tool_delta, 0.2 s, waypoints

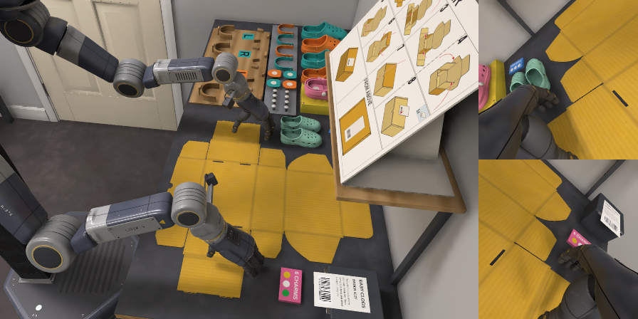R 1 802 424, -14 99 3, 98 14 -12, 90, tips 15 -6 124, 21 100 125, 4 99 125, -12 100 122, -28 100 105. L 55 802 858, -14 99 2, -98 -14 11, 89, tips 15 5 124, 21 -99 125, 4 -99 125, -12 -100 122, -28 -100 105. Base. Camera 1618, 2 73 68, 100 -2 0

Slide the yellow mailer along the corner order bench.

R499502515500500500501t500500500i500500500m500500500r500500500l500500500 L499499515500500500501t500500500i500500500m500499500r500500500l500500500 B500500500
